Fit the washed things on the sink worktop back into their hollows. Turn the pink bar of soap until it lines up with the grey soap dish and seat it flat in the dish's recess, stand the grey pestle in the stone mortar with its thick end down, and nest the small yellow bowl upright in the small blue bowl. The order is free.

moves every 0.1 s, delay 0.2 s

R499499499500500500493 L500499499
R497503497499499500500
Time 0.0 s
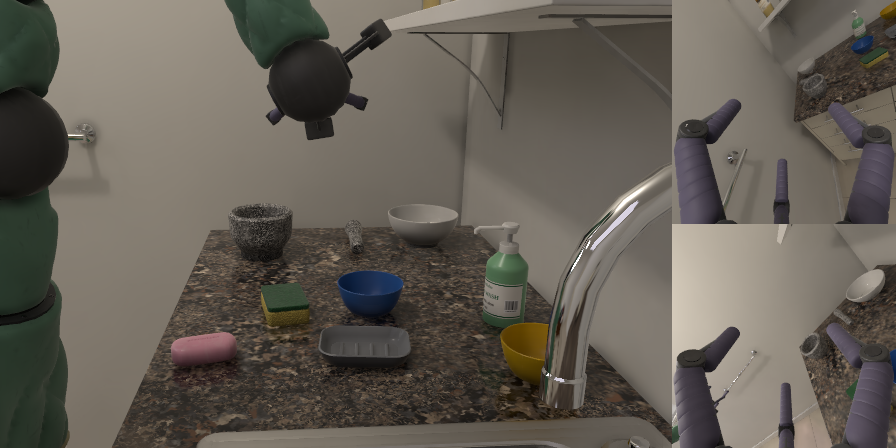C516 R495513457498507600593536500102e447438408 L344521518593513533530520407102e287452434

R492509495498497500500
R488515493496493500500
R485519492493489500500 L499498498
R484521492490485500500
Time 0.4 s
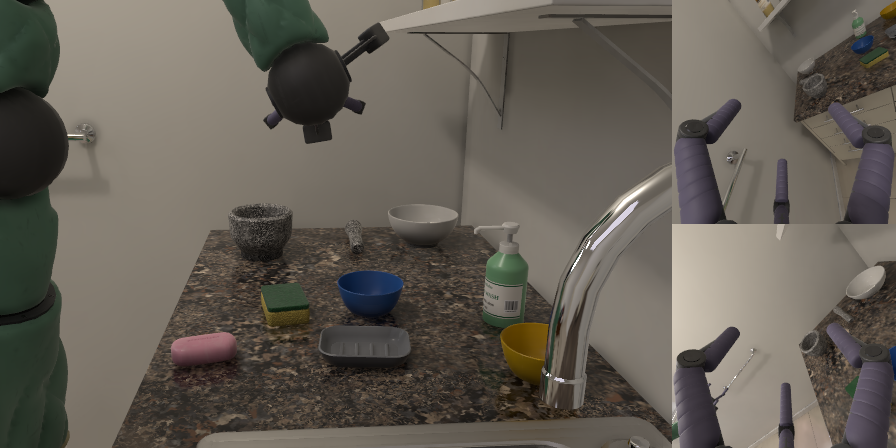C516 R493515457496509600593536501101e447438408 L344521518593514533530520407102e287452434

R483521491487482500500
R483521491486480499500
R483520490486480498500
R483521490487480497500
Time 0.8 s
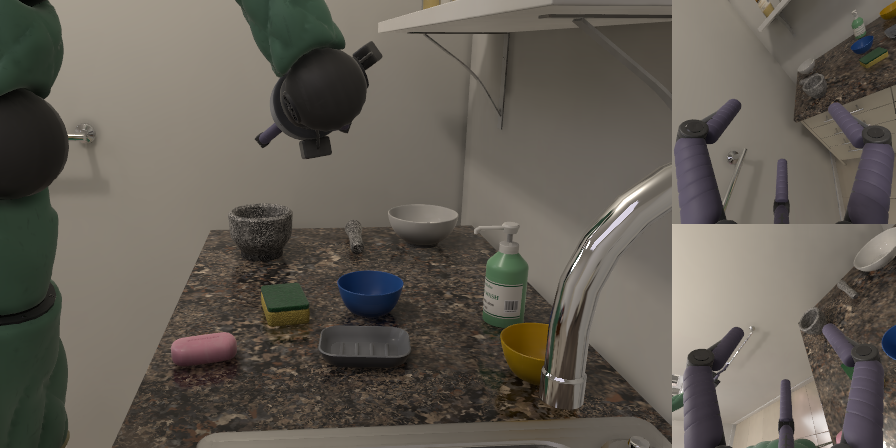C516 R487523454476522594592537515095e452439407 L344521518593514533530520407102e287452434

R483520490487480496500
R483520490487480495500
R483520490487480494500
R483521490487480493500
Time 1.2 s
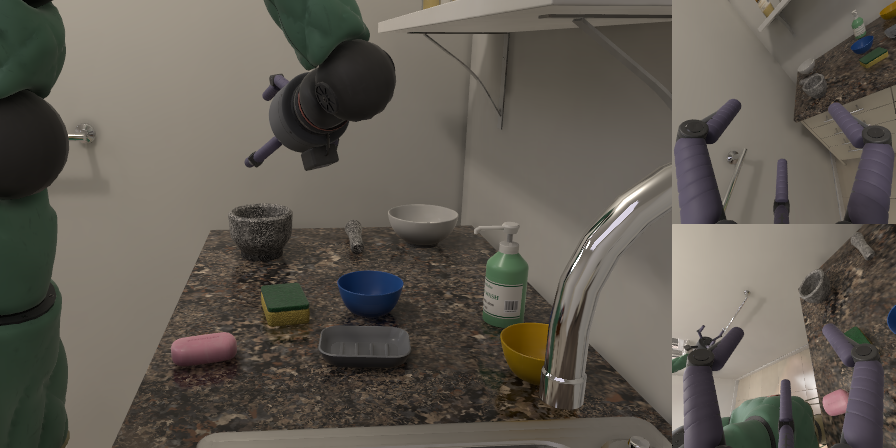C516 R481531451456538581588536531095e454440408 L344521518593514533530520407102e287452434

R484521490488480493500
R484521489488481492500
R484520489489481491500
R484520489490481490500
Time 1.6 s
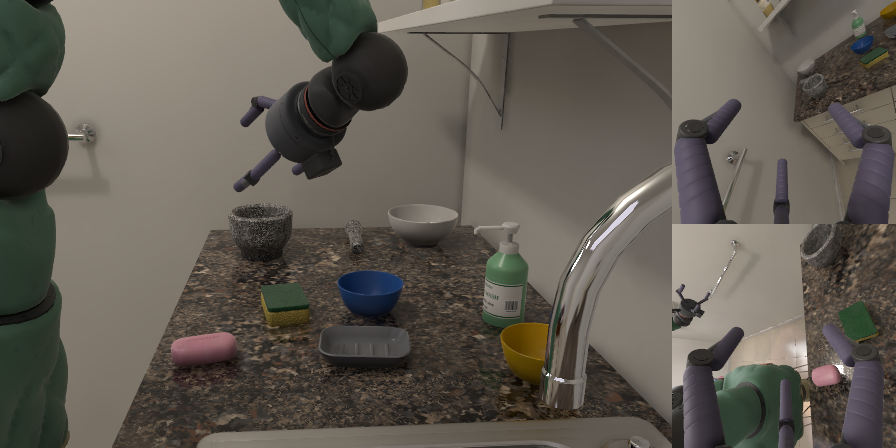C516 R477538448444551565583535544095e454440408 L344521518593514533530520407102e287452434

R484520489490480490500
R485521490491480490500
R486521490491480489500
R486521490492481488500
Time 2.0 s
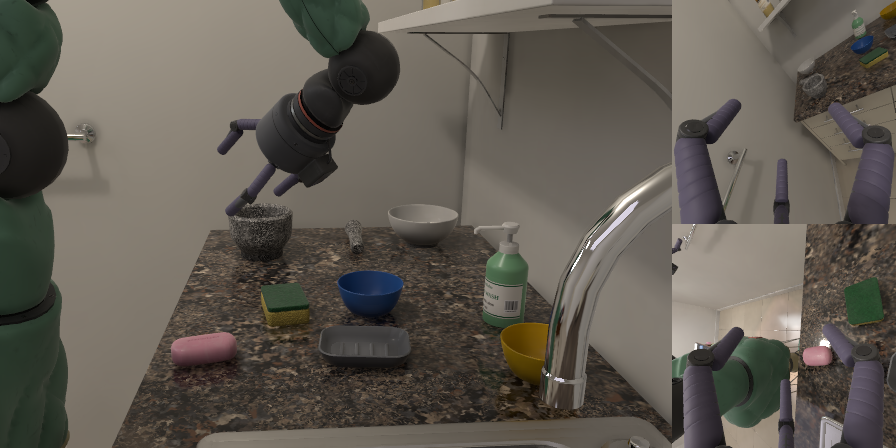C516 R471546445437566541573532560095e453440409 L344521518593514533530520407102e287452434

R486521489493481487500
R486521489494481487500
R486521490495480487500
R487521491496480487500
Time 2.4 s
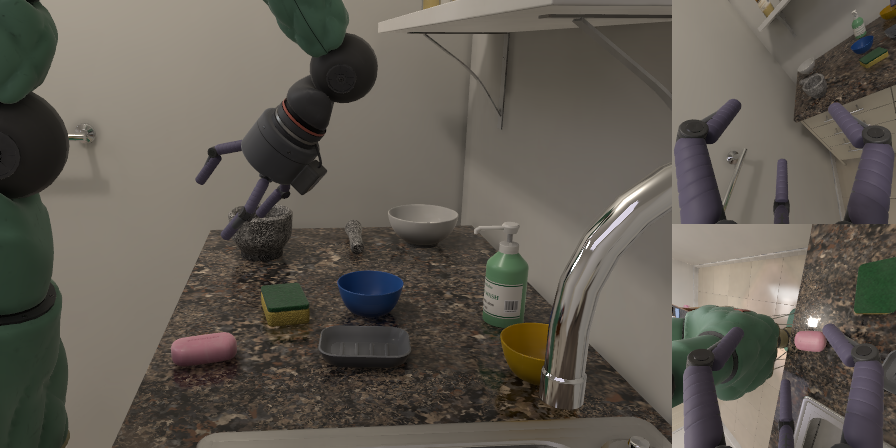C516 R466554441440577521562528573095e451439409 L344521518593514533530520407102e287452434

R488521491497481486500
R488521491498481486500
R488521491498481485500
R488521491499481485500
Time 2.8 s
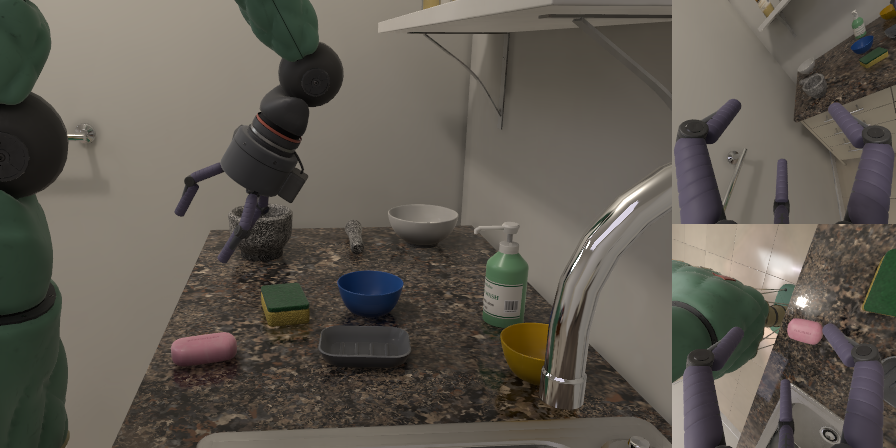C516 R462561439449586506549524584095e449439408 L344521518593514533530520407102e287452434

R489521492500481486500
R490520493501482487500
R491519494502484488500
R492518495502486490500e495505497
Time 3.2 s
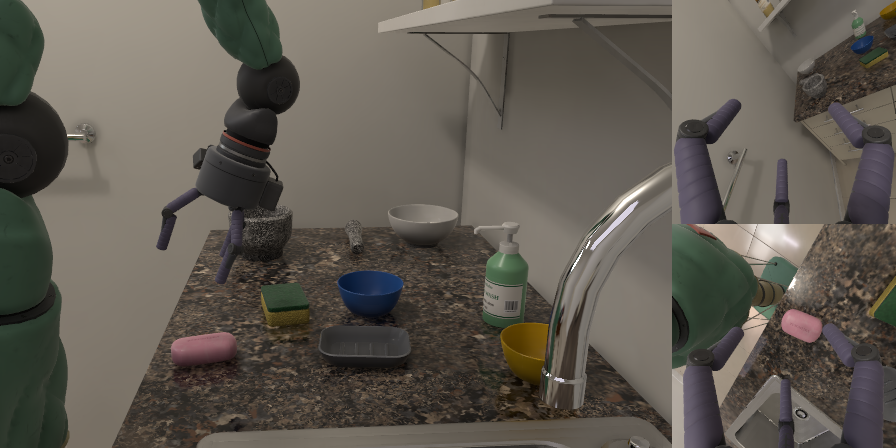C516 R458569436464593495533518593095e446439407 L344521518593514533530520407102e287452434

R493518495502489492500
R494517496502492494500
R495515496
R497511497501498498500
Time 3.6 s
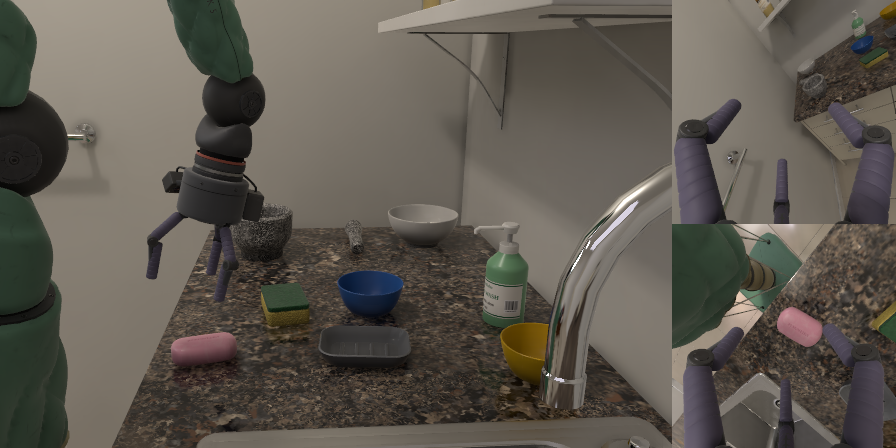C516 R456576435476597492519513597095e445440406 L344521518593514533530520407102e287452434

hold
hold
hold
hold
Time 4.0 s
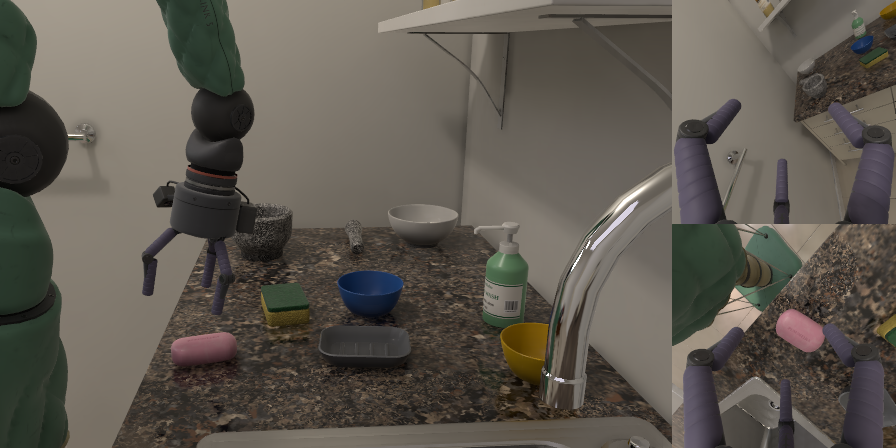C516 R454580434479597492516511598095e446442407 L344521518593514533530520407102e287452434

hold
hold
R500498498
hold
R500498498
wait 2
R499505499
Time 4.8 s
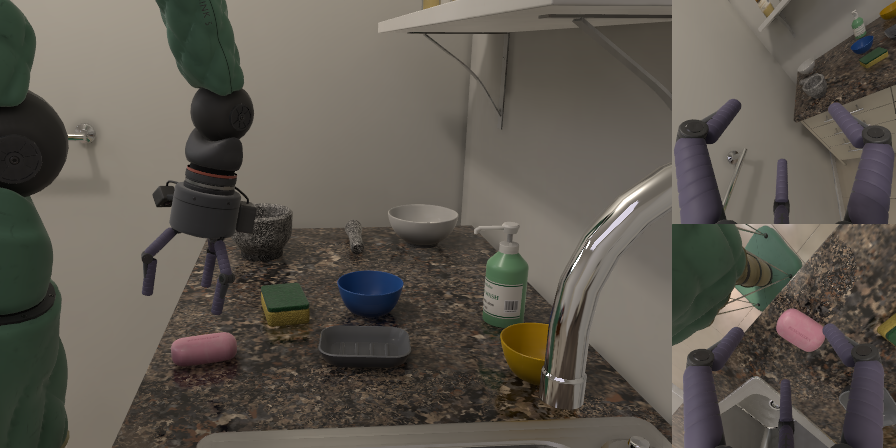C516 R454580434479597492516511598095e446441407 L344521518593514533530520407102e287452434

R498514499500501500500
R496525499500502500500
R495531499
R494531499500502500500
R495527499
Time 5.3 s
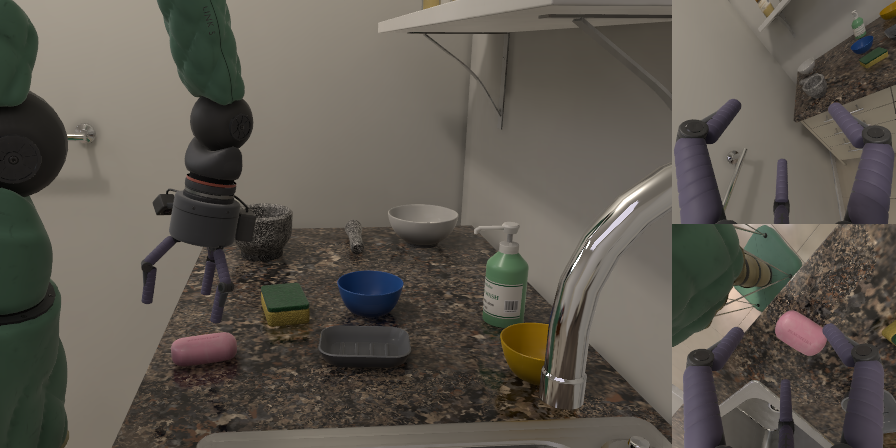C516 R454584434479597492517511598095e450444410 L344521518593514533530520407102e287452434

R497520498
R498514498
hold
R499502499
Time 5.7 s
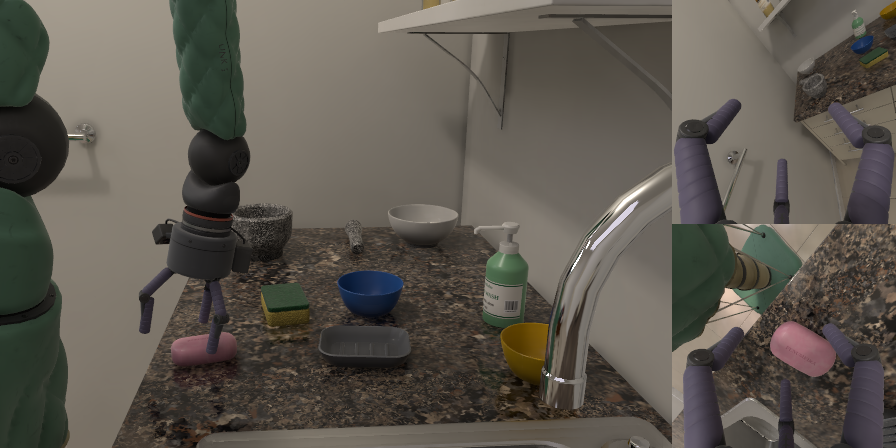C516 R452594434478597492519512597095e457451416 L344521518593514533530520407102e287452434

hold
hold
R500500500501500500496
R501500500500500500463
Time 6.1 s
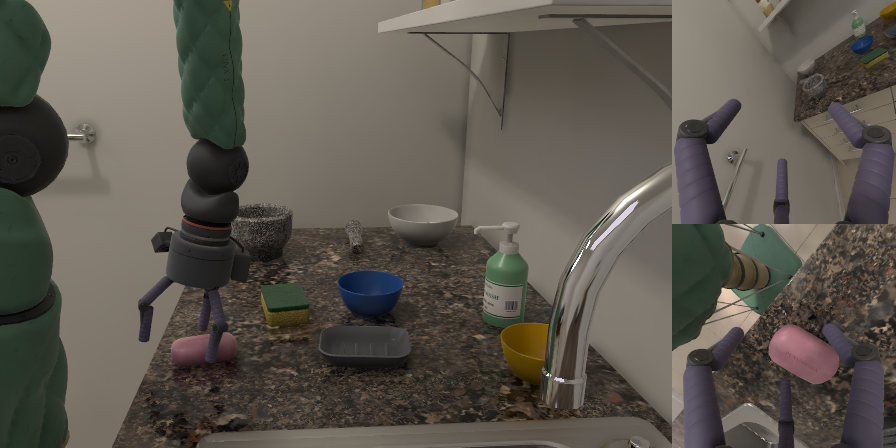C516 R452596434479597493519512597095e459452417 L344521518593514533530520407102e287452434

hold
hold
R500499499
hold
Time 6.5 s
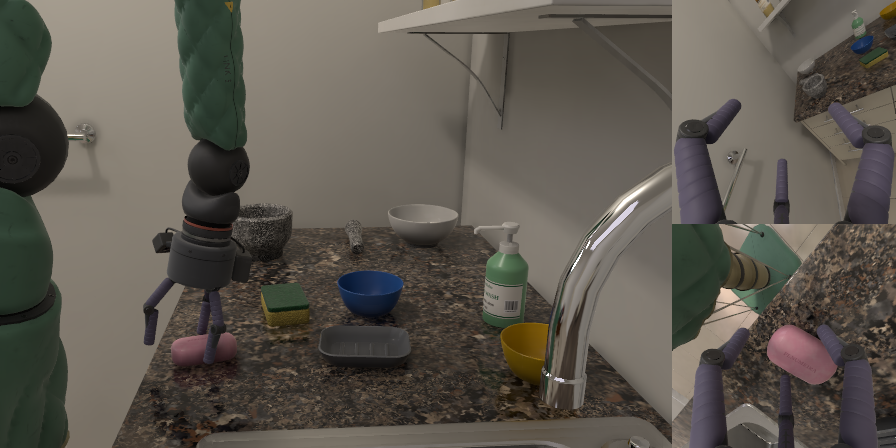C516 R452596434479597492519512597067e459452417 L344521518593514533530520407102e287452434

hold
R499498499
R499491499501500500494
R501481499
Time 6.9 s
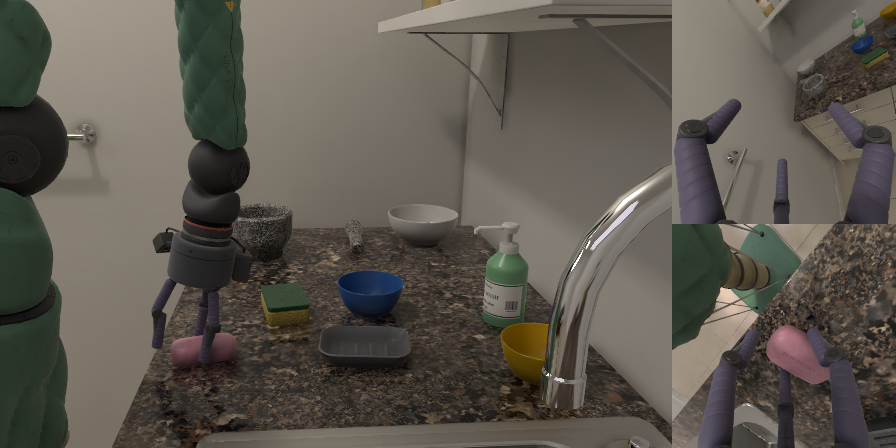C516 R452596434479597492519512597063e459452417 L344521518593514533530520407102e287452434

R513469500500502500500
R526463500500505500500
R543465502500508500500
R556471503500511500500
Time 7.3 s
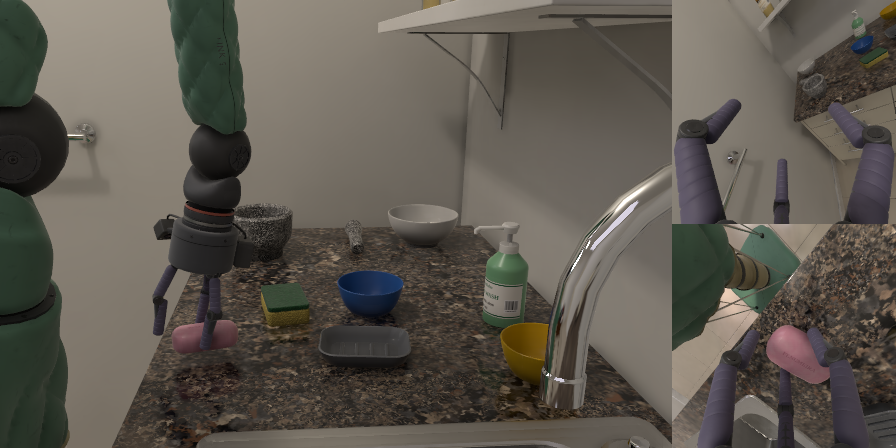C516 R454590434479598493520511597063e456449414 L344521518593514533530520407102e287452434

R565479504500512500500
R569485504500513500500
R569491504500512500500
R567496503500512500500
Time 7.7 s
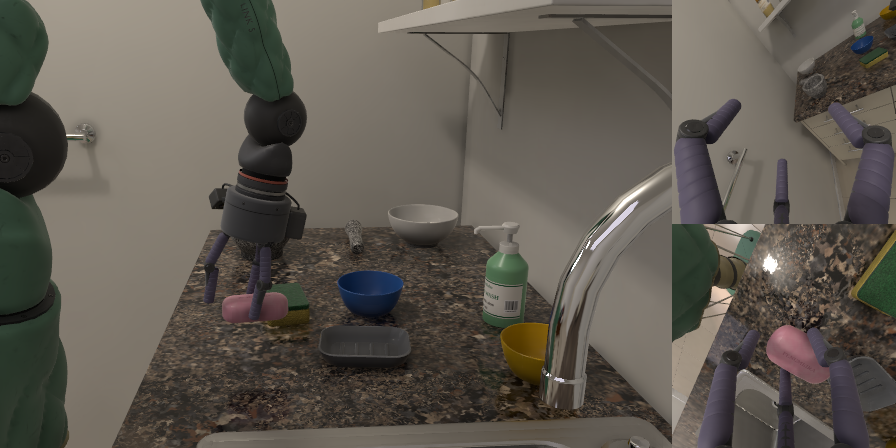C516 R476580436477597497534511593063e456445412 L344521518593514533530520407102e287452434

R561502503500511499500
R554506503500510499500
R543511502500508499500
R532513501500506499500
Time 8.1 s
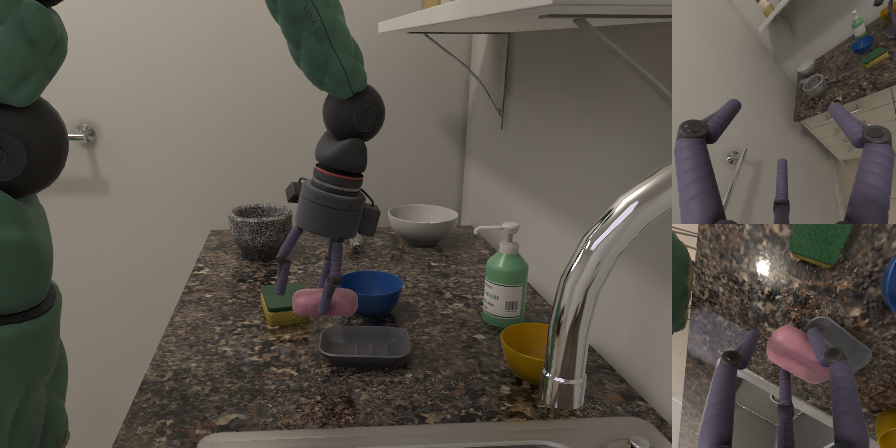C516 R496580437477597499545511588063e464448414 L344521518593514533530520407102e287452434

R520514500
R510511500
R503507499
R500502499
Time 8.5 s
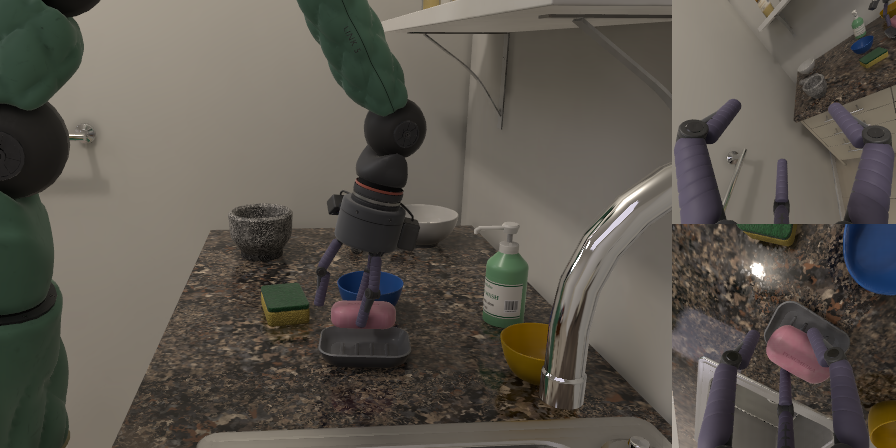C516 R507585438477597501551511585063e473455417 L344521518593514533530520407102e287452434

hold
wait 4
R498498499
hold
hold
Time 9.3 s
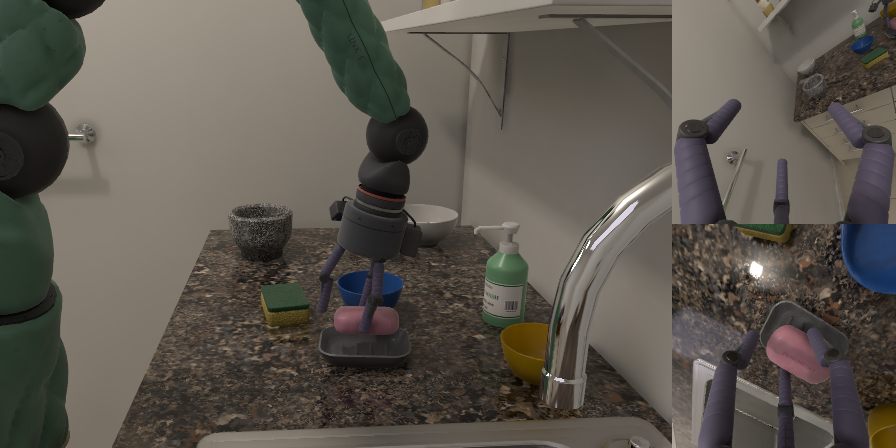C516 R507586438478597501551511585063e474456417 L344521518593514533530520407102e287452434

hold
R498502499500502500500
R498507500500504500500
R498513500500505500500
R499516500
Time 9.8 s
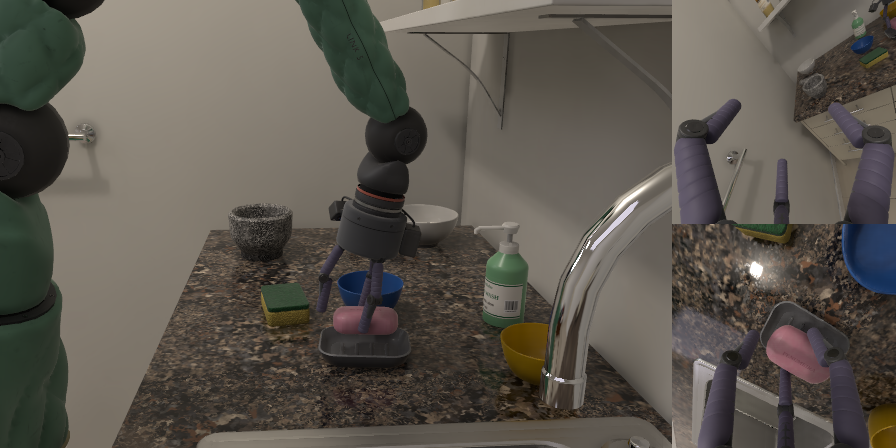C516 R507587438477597501552511585063e475456417 L344521518593514533530520407102e287452434

R499515499
R499511499500501500510
hold
R499501499
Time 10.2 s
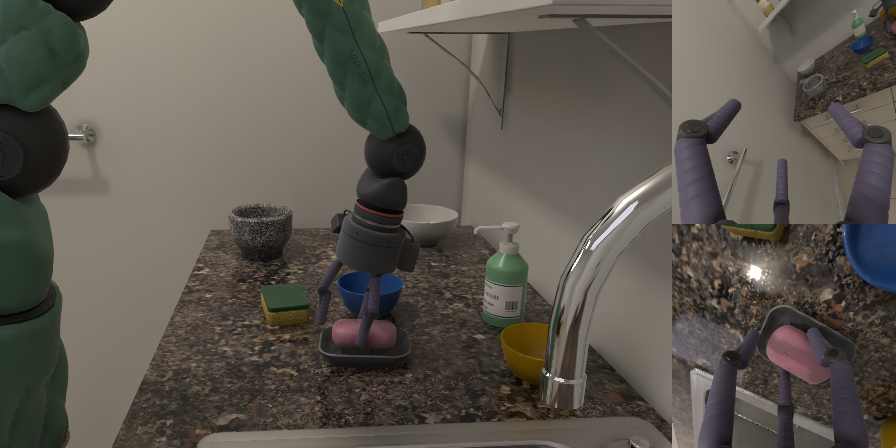C516 R507593439477597502555511583063e478460418 L344521518593514533530520407102e287452434

hold
hold
hold
hold
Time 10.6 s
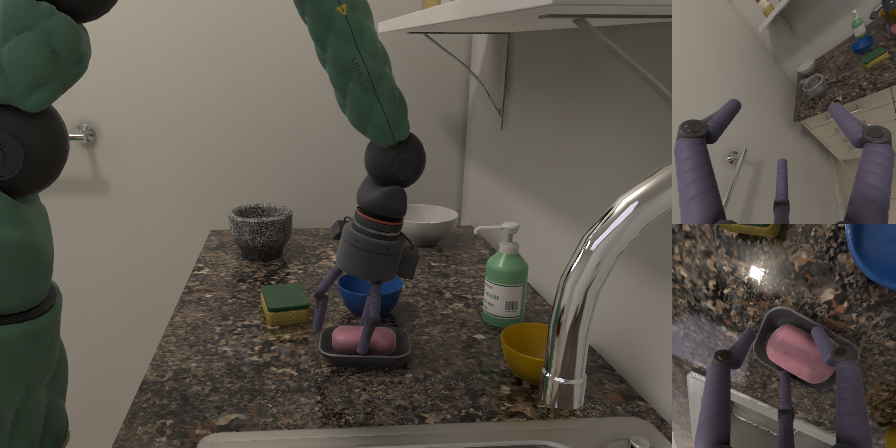C516 R507594439477597502556512582073e478460418 L344521518593514533530520407102e287452434

hold
R500490499
R501481498500500499467
R505468497500501497500
R508460495499502495500
R514462492498505490500
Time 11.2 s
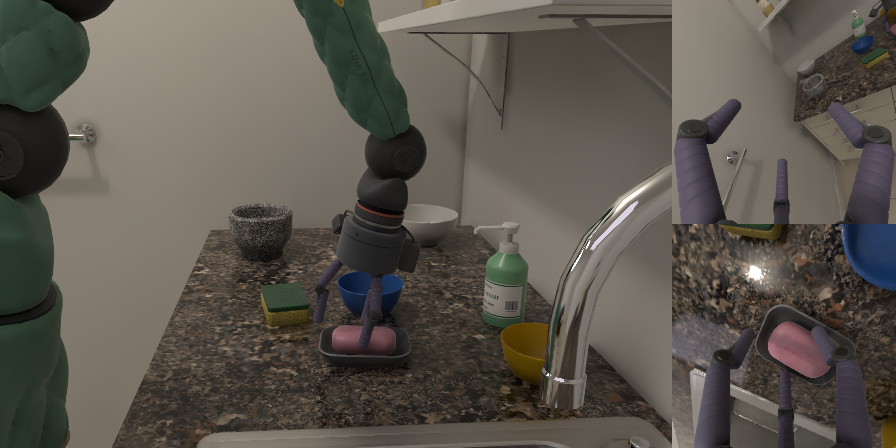C516 R507590438478598502556511582073e477459418 L344521518593514533530520407102e287452434

R520470488498507485500
R524480486498509481500
R527484484498510480500
R529486484499510480500
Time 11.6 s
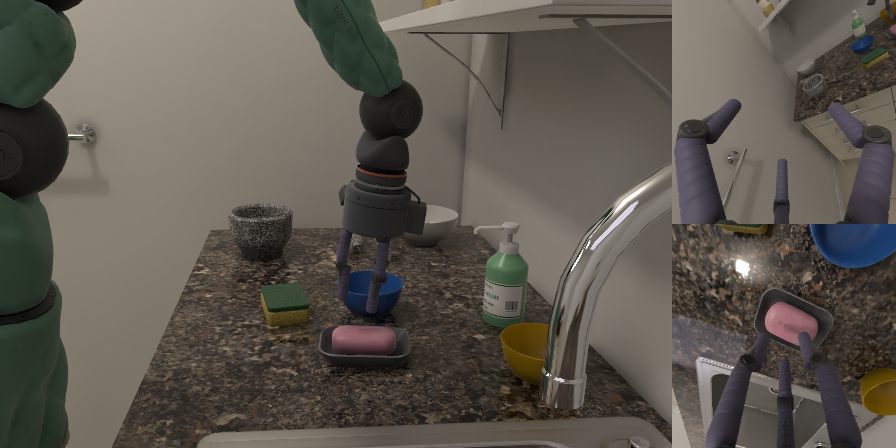C516 R514578435494600501563503578040e466450414 L344521518593514533530520407102e287452434

R530487484501511480500
R531488483502511480500
R532489482503511480500
R535490481504511481500
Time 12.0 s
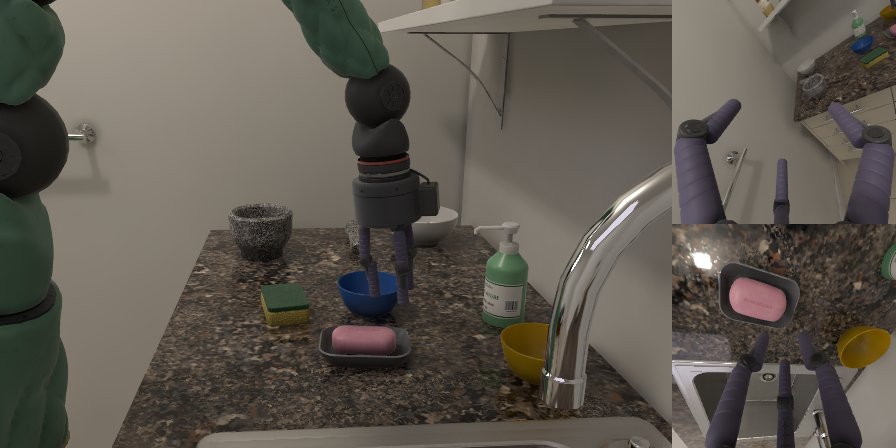C516 R523575431514599500570490570040e462447412 L344521518593514533530520407102e287452434

R536491480506512481500
R539492479508512482500
R540494478509513483500
R543495477510513484500
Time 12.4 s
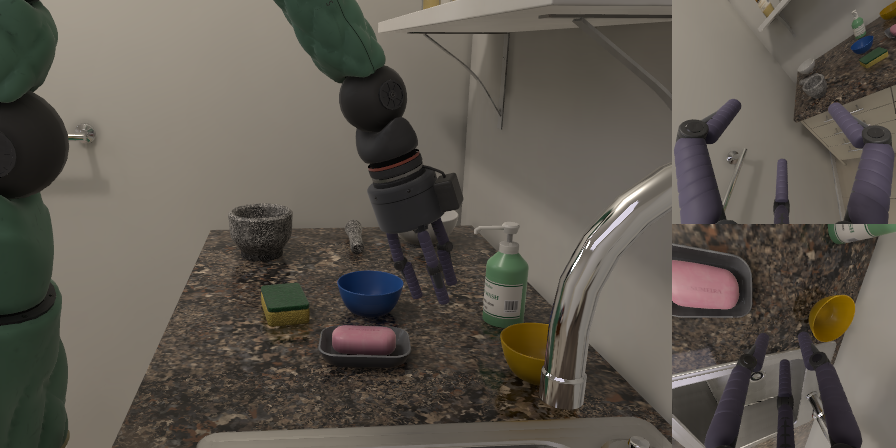C516 R536572424539592502575467557040e459447410 L344521518593514533530520407102e287452434

R543497477511513486500
R541500478511511489500
R538504480511510492500
R533508484509508494500
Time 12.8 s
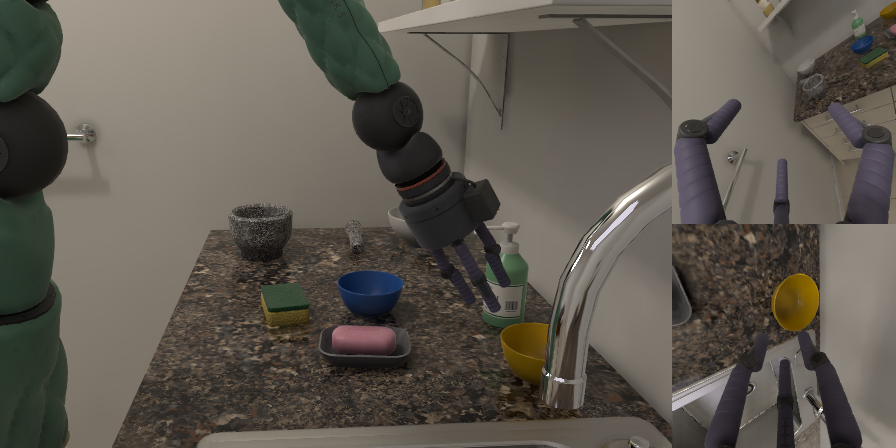C516 R551571417554584506575448540040e466450409 L344521518593514533530520407102e287452434

R526510488507506496500
R518509493505504497500
R511507496
R505505498
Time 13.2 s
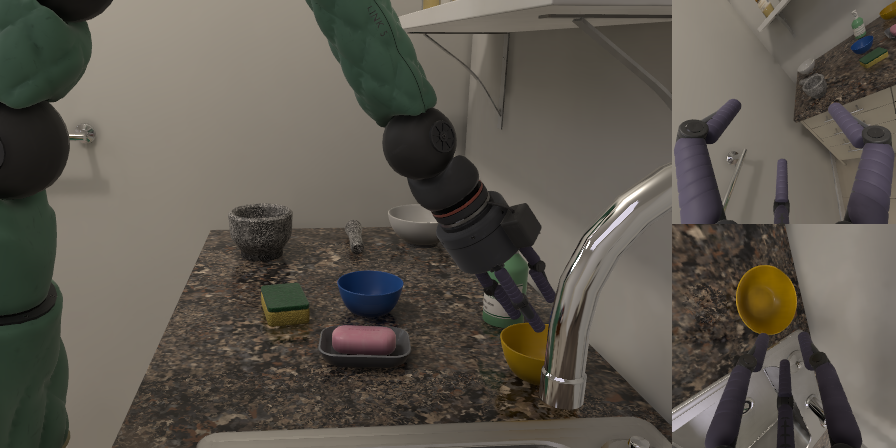C516 R560574413559580509575442530040e474453408 L344521518593514533530520407102e287452434

hold
hold
hold
hold
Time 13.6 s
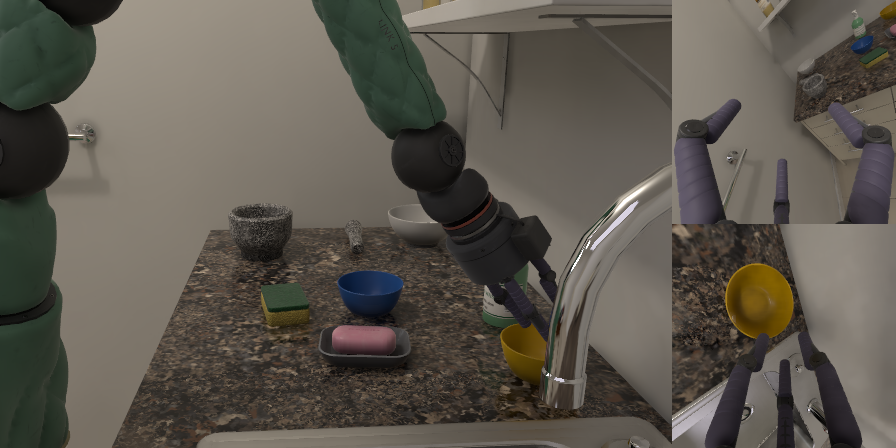C516 R563577413560580510575440528040e477456408 L344521518593514533530520407102e287452434

R501504500
R504511502
R507520503
R510525504
R509526504
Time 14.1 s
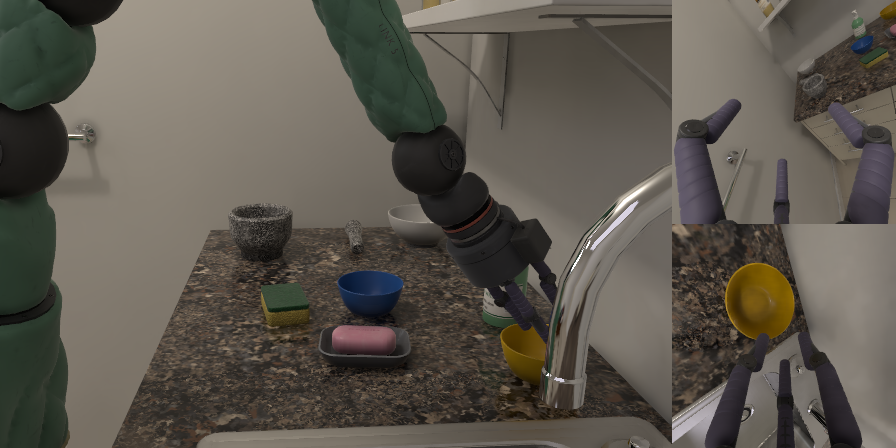C516 R563579413560580510575440528040e480458408 L344521518593514533530520407102e287452434

R508522503
R505516502
R503510501
R501506500
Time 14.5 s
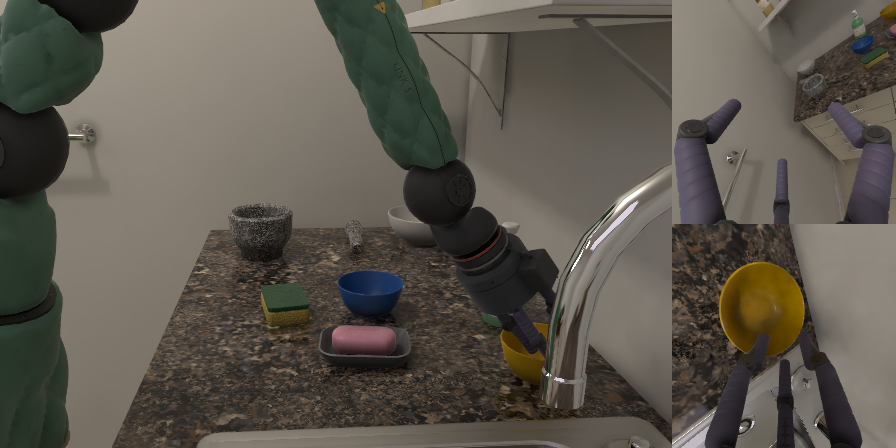C516 R567588415560580510575440528040e485465409 L344521518593514533530520407102e287452434

hold
hold
hold
R498499495500500500481
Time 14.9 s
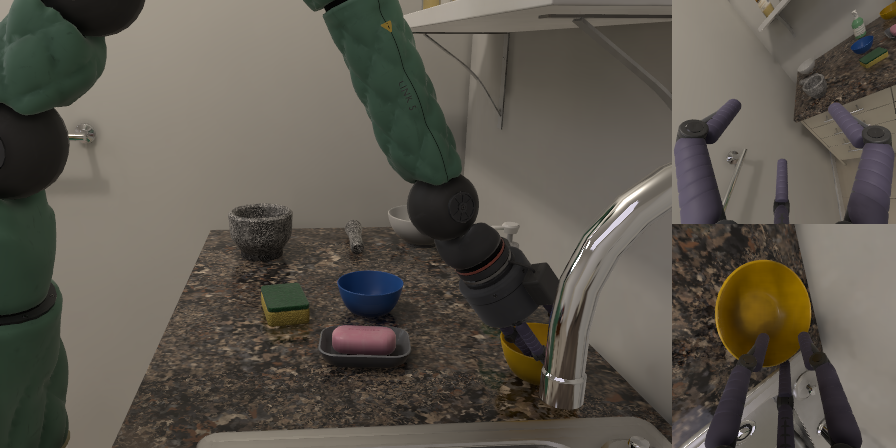C516 R568591415560580510575440528040e487467409 L344521518593514533530520407102e287452434

R496500492500500500460
hold
hold
R499498498
hold
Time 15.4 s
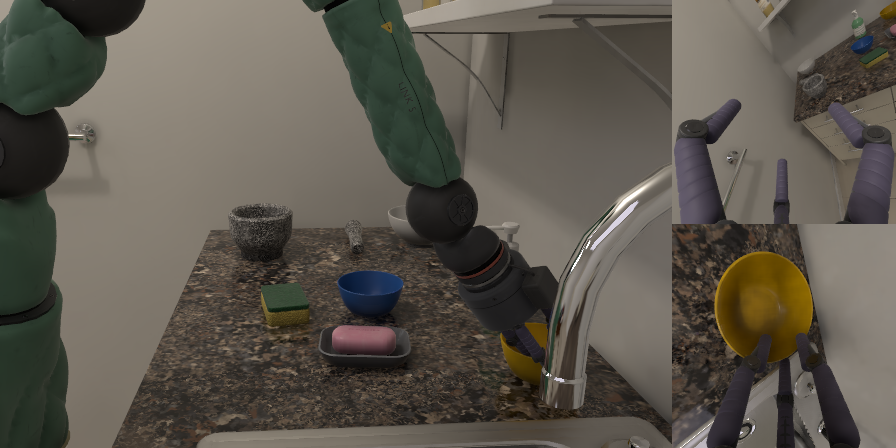C516 R567591414560580510575440528018e487467408 L344521518593514533530520407102e287452434

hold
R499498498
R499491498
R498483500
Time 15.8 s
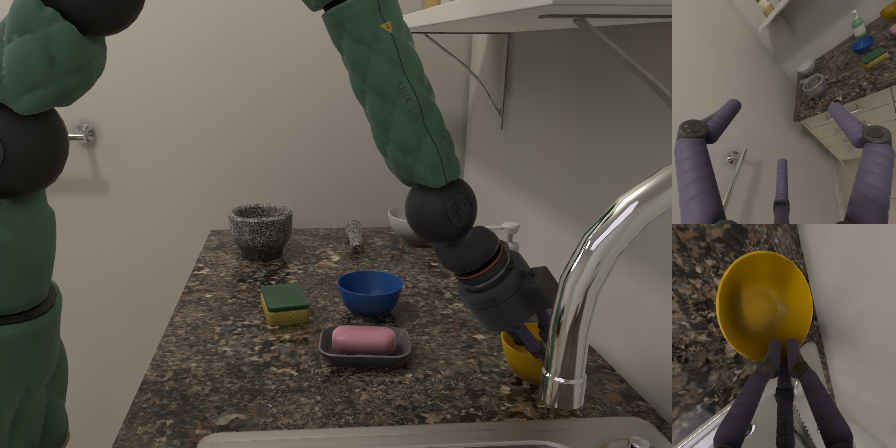C516 R567591414560580510575440528009e487467408 L344521518593514533530520407102e287452434

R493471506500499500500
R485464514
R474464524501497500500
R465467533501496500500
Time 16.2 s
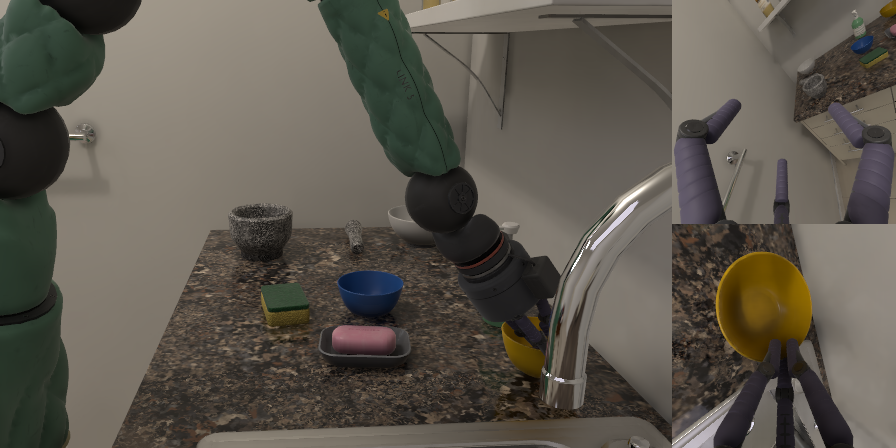C516 R566585415560580510575440528010e482461409 L344521518593514533530520407102e287452434

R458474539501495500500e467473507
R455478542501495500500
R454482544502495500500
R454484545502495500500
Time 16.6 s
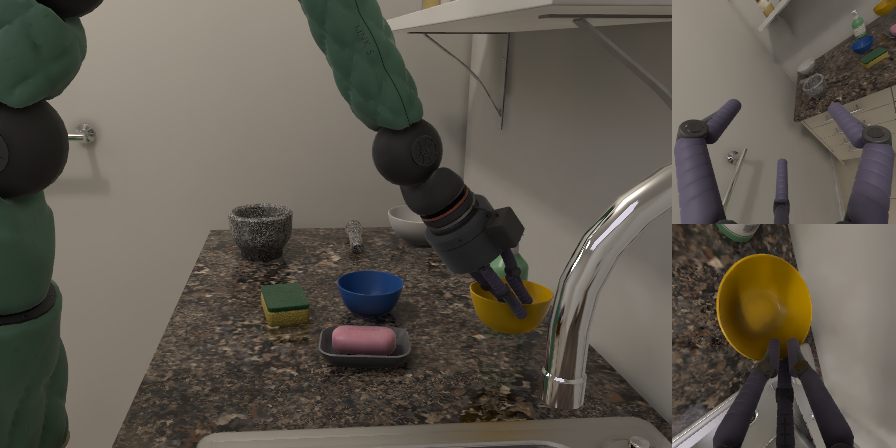C516 R554575426559579513573440531011e470452411 L344521518593514533530520407102e287452434

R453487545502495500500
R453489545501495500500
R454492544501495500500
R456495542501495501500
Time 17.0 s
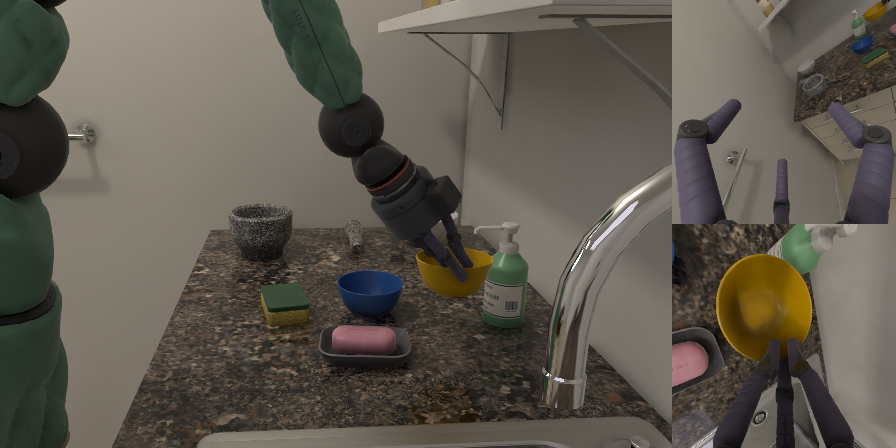C516 R541570439559579517572439534011e463447412 L344521518593514533530520407102e287452434

R461499537502495501500
R466502533502496501500
R473506526501497500500
R478509520501498500500
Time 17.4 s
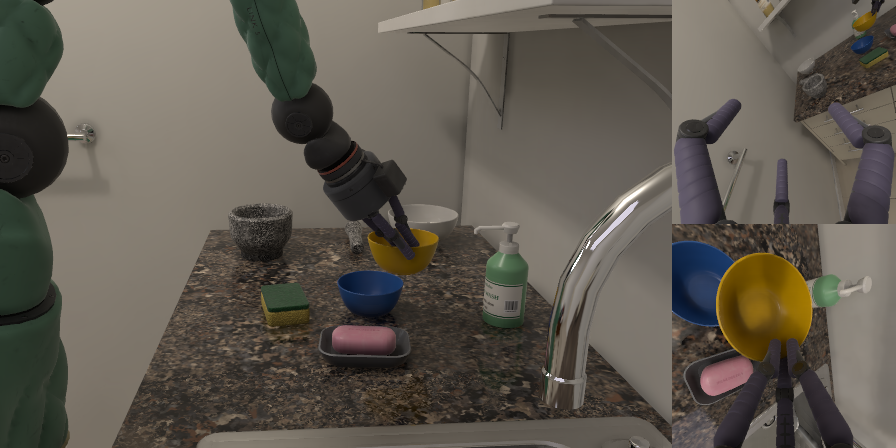C516 R524569456557579522570439538009e458444414 L344521518593514533530520407102e287452434

R486511512
R492510506501499500500
hold
R498502500
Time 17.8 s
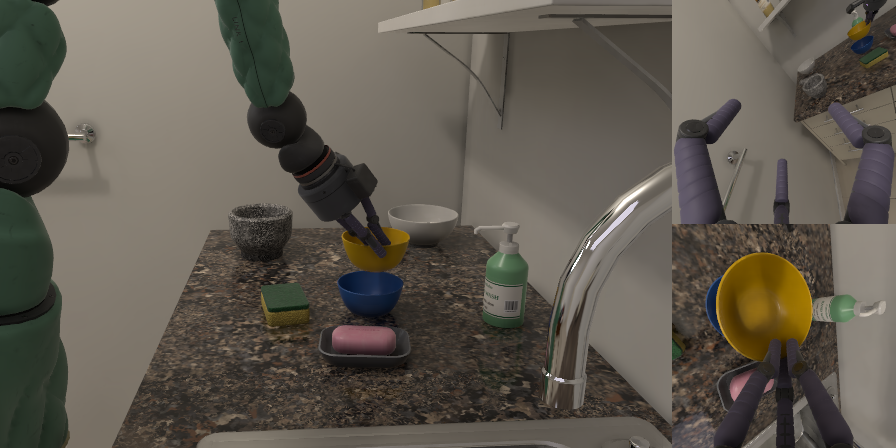C516 R517572462557579523569439539009e460446417 L344521518593514533530520407102e287452434

hold
hold
hold
R500507499
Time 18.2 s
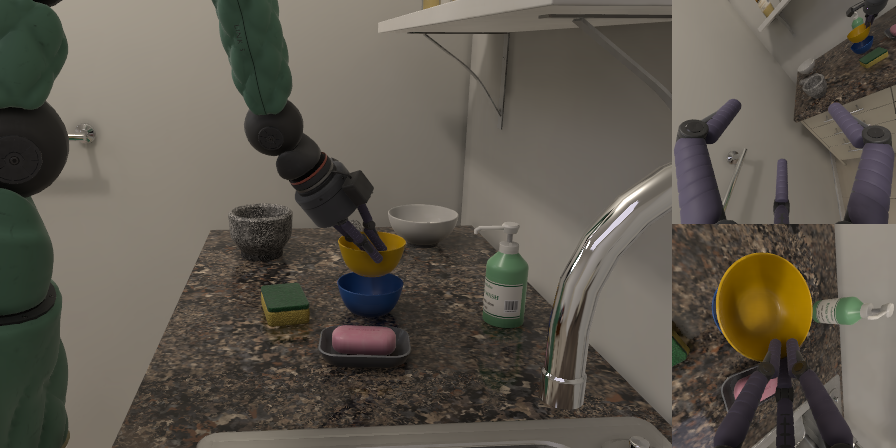C516 R517574463557579524569439539009e460447417 L344521518593514533530520407102e287452434

R499517499
R499526499
R499529499
R499525499
R499518499500500500516
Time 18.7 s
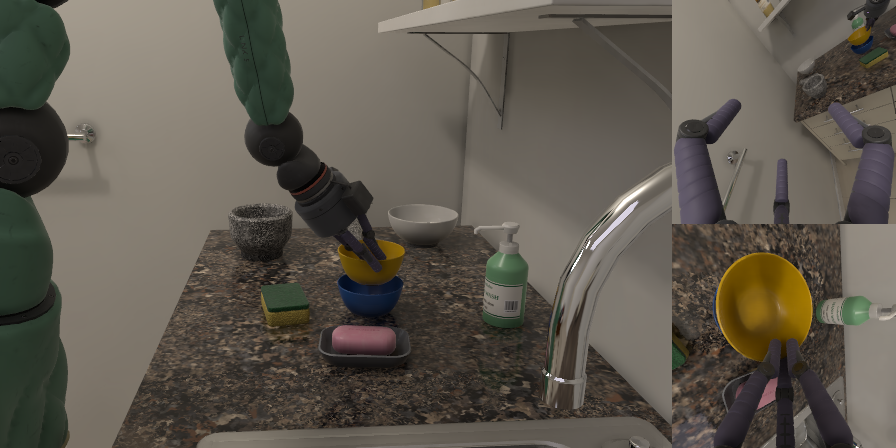C516 R516580463557579524569439539009e465452421 L344521518593514533530520407102e287452434

R499509499
hold
hold
hold
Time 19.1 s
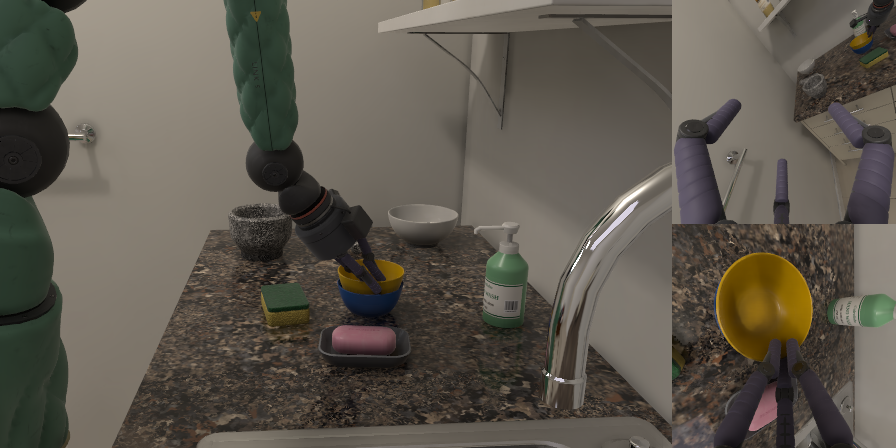C516 R516586463557579524569439539009e468455424 L344521518593514533530520407102e287452434

hold
hold
hold
R497490497
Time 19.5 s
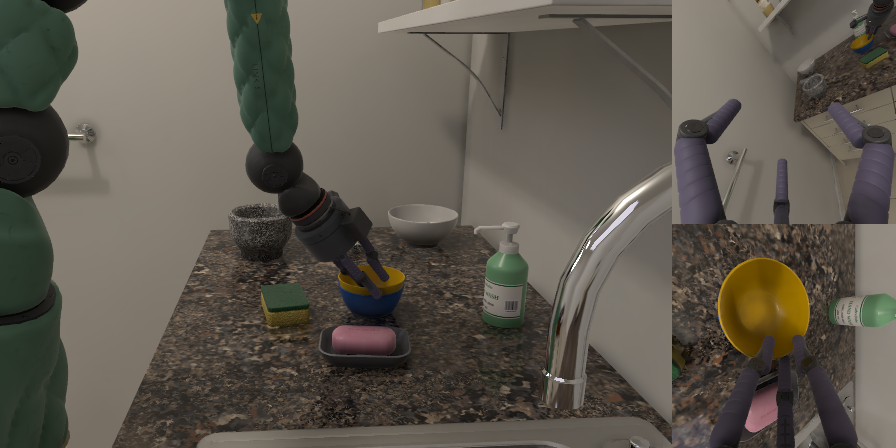C516 R516586463557579524569439539025e469456424 L344521518593514533530520407102e287452434

R494480495500500500532
R490466498501501500500
R486459504502503501500
R487463521505508503500
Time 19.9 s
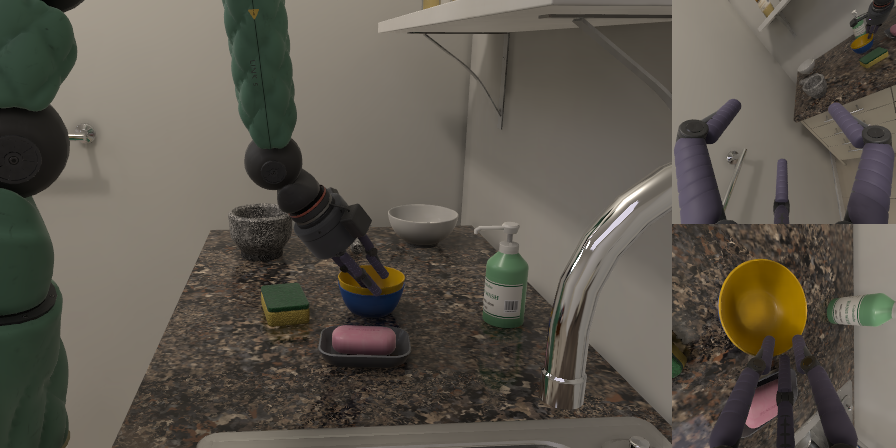C516 R516584463557579524569439539025e467454422 L344521518593514533530520407102e287452434

R489474537508514505500
R493485548510518506500
R496491551511520507500 L501499500
R496494549512520508500
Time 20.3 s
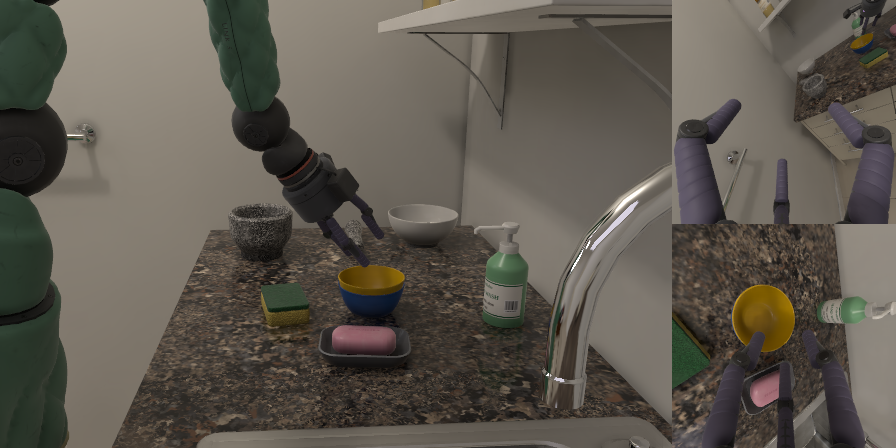C516 R511572470557579523575439527057e460446421 L344521517593513533530520407102e287452434

R496495548512520508500
R496496548512520508500
R496497548511520508500
R497498549511520508500
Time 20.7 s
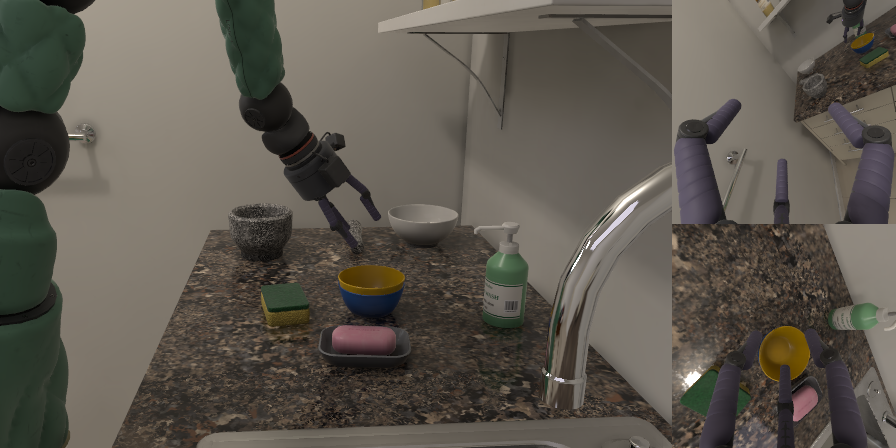C516 R510570488554582520583444500057e462449429 L344521518593514533530520407102e287452434

R497500548510521508500
R498500548510521508500
R497501548509521508500
R498501547509520509500
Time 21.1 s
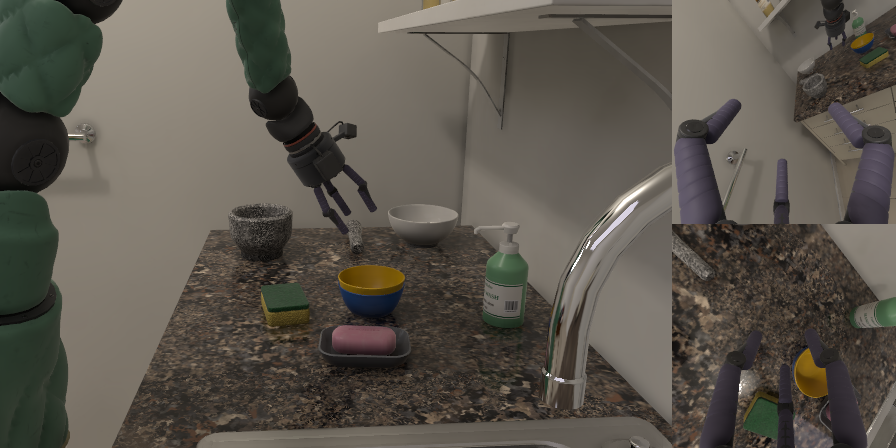C516 R509570505551584517585454473057e464453440 L344521518593514533530520407102e287452434

R497503547509520509500
R498504546509521509500
R498504547508521509500
R499505546507521509500
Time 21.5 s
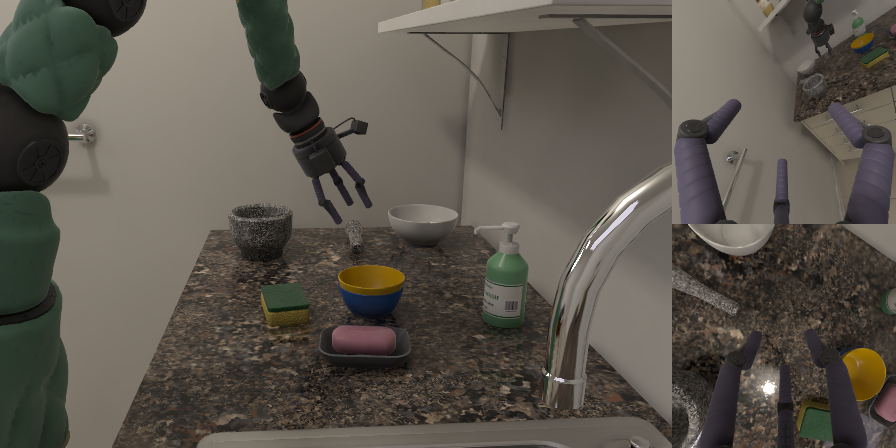C516 R509571519546588514580465451057e465458449 L344521518593514533530520407102e287452434

R500506545507520508500
R500508540506519508500
R500509536506517507500
R501510531504513506500
